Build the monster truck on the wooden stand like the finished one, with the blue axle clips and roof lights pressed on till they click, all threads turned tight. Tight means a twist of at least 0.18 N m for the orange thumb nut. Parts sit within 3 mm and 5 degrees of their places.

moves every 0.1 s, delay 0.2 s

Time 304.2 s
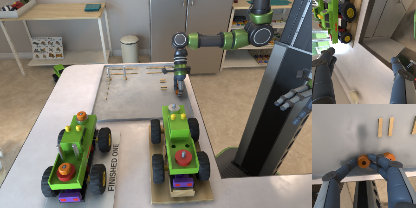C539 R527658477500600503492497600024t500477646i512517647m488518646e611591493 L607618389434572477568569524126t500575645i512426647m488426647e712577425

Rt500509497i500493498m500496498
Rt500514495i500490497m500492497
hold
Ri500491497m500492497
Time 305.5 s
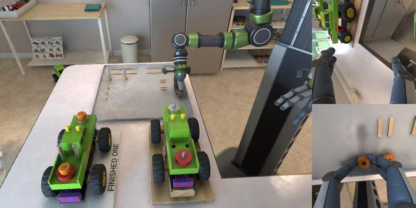C539 R527658477500600504492496600021t500479645i512516646m488517646e611591493 L607618389434572477568569524126t500575645i512426647m488426647e712577425

R499453475500494500500t500508498i500494498m500494498
R498457460500490500500
R497464449500488500500t500509498i500493498m500493498
R496471443500486500500t500511496i500492497m500492497
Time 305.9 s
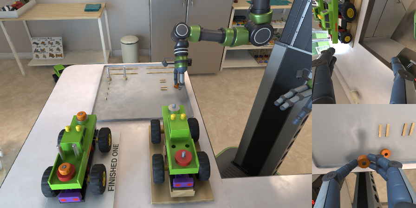C539 R527645472499600504488496599021t500478645i512516646m488517646e611591494 L607617389434572477568569524126t500575645i512426647m488426647e712577425

R496473440499486499500t500512496i500491497m500491497
R496474440499486499500
R497474440499486499500
R497474440499486500500
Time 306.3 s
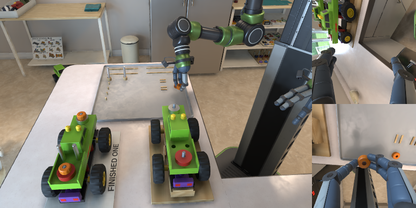C539 R525634452499600504472496596020t500479645i512516646m488517646e602593497 L607617389434572477568569524126t500575645i512426647m488426647e712577425

R497473440499485500500
R497473441499485500500
R497473441500486500500t500509497i500492497m500492497
R497473441500486500500t500507498i500493498m500494498
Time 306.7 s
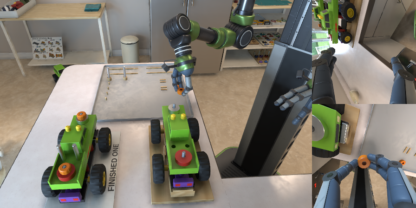C539 R524625431498600503455496589020t500479645i512516646m488517646e588593491 L607618389435572477568569524126t500575645i512426647m488426647e712577425

R497473441500486500500
R497473441499486500500
R497473441499486500500
R497473441499486500500
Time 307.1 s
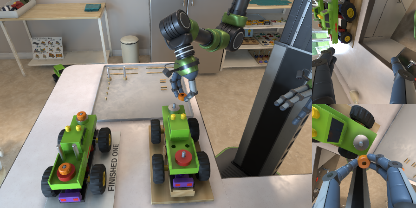C539 R523614407497600504439495579021t500479645i512516646m488517646e572589474 L607618389435572477568569524126t500575645i512426647m488426647e712577425

R498473442499485500500
R498473442499485500500
R498472442500486500500
R497473441500486500500
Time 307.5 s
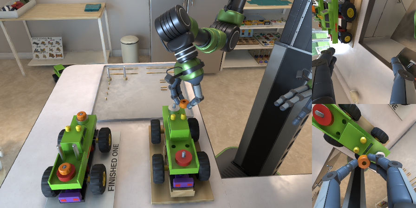C539 R522606388497600503427496568021t500479645i512516646m488517646e564584462 L607618389435572477568569524126t500575645i512426647m488426647e712577425

R497475441500486500500
R497487442499486500500t500508498m500493498
R498502445499486500500t500509497i500492497m500492497
R498526459499490500500t500511497i500491497m500491497
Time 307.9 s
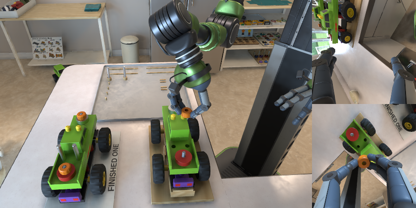C539 R521598367497600503416496554021t500479645i512516646m488517646e556571444 L607618388435572477568569524126t500575645i512426647m488426647e712577425

R499543476499494500500
R499548491499497500500i500490497
R500541499
R500525502
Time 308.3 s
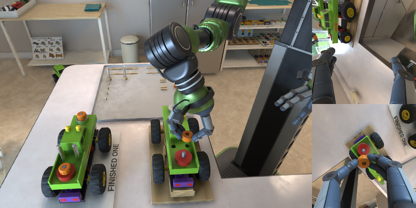C539 R520607353497600503411496544021t500479645i512516646m488517646e553560432 L607618388434572477568569524126t500575645i512426647m488426647e713577425

hold
Rt500507498i500494498m500494498
hold
R500499501
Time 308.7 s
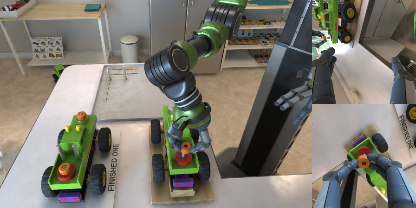C539 R520616353497600502410496544021t500479645i512516647m488517646e553560432 L607618389434572477568569524126t500575645i512426647m488426647e713577425

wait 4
R501499502
hold
R501499502
hold
hold
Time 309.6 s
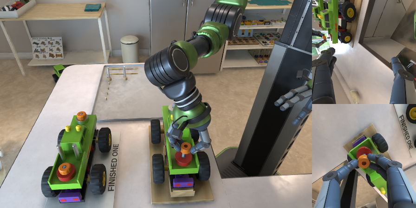C539 R520616353497600502410496544021t500479645i512516647m488517646e553560432 L607618388434572477568569524126t500575645i512426647m488426647e712577425

R499500502499500501500
R498501502
R497502502499500501500
R498503501
R499504501
R500505501
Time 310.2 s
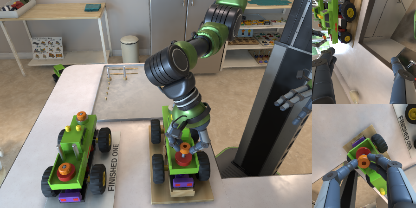C539 R519616353496600501410496544021t500479645i512516647m488517646e553560433 L607618388434572477568569524126t500575645i512426647m488426647e712577425

R501506502
R501506502
hold
hold
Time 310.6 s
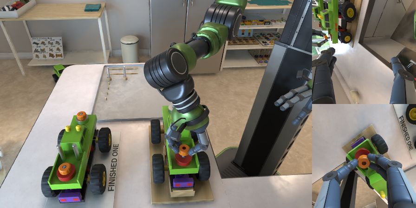C539 R519618353496600501410496544021t500479645i512516647m488517646e553560433 L607618388434572477568569524126t500575645i512426647m488426647e712577425

Rt500509497i500493497
Rt500510497i500492497m500493498
Rt500508497i500493497m500494498
Rt500509497m500493498
Rt500511497i500492497m500492498
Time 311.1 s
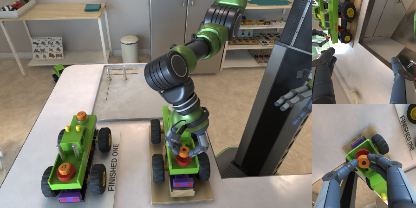C539 R519619353496600501410496544021t500478645i512516646m488517646e553560433 L607618388434572477568569524126t500575645i512426647m488426647e713577425

R500499502500503500500t500516494i500487495m500488496
R501499501500519500500t500529486i500477489m500478490
R502500501500536499500t500541474i500467481m500468482
R502499501500549499500m500468482
R502499501500553499500m500467482
R501499501499554500500t500539476
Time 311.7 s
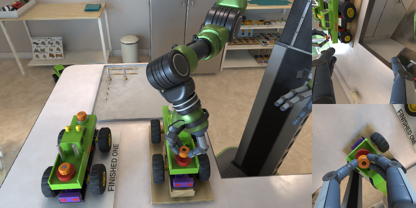C539 R519619353496600502420496560018t500480644i512514646m488516646e554563435 L607618388434572477568569524126t500575645i512426647m488426647e713577425

R500499501499554500500
R500499501499555500500
R499499501499552500500t500531484i500475488m500474488
R500498501499540501500t500511496i500491497m500491497
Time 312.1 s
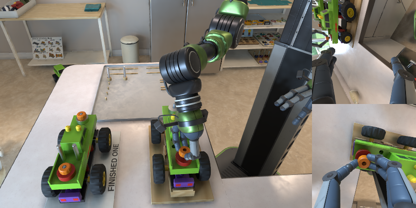C539 R519620353499600504472496596018t500480644i512514645m488516646e560571441 L607618388434572477568569524126t500575645i512426647m488426647e713577425

Rt500499500i500501500m500501500
R501499501499488501500t500498500i500502500m500502500
R501499501500457500500t500498500i500503500m500503500
R501499501500436500500t500498500i500503500m500503500
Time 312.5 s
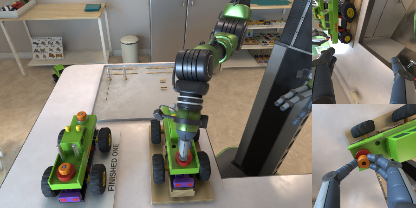C539 R519619353501600504522496597021t500479644i512515646m488518646e564574443 L607618389434572477568569524126t500575645i512426647m488426647e712577425

R502499501500429500500
R501499501499427499500
R501499501499427499500i500504500m500503500
R501498502500427499500i500505500
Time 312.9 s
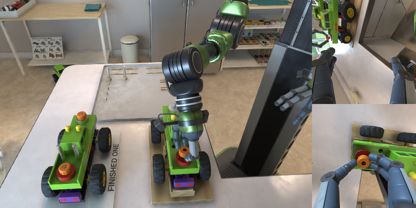C539 R520620353497600504451495587027t500476644i512519646m488521646e557568438 L607618388435572477568569524126t500575645i512426647m488426647e712577425

R502498502500431499500t500502501i500499500m500497500
R502498502500449499500
R502498502500474499500t500503501
R501499501500508500500t500504499i500497500
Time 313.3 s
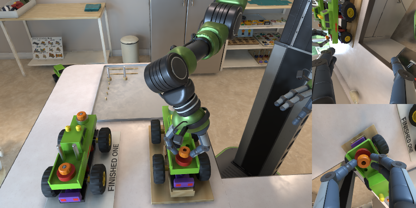C539 R519620353496600501404495529029t500476645i512522646m488523646e552557430 L607618388435572477568569524126t500575645i512426647m488426647e712577425

R500499501500534500500t500516494i500488496m500489496
R500499501499551500500t500526488i500480492m500480492
R500499501499556500500m500479491
R500499501499558500500t500522490i500483493m500481492
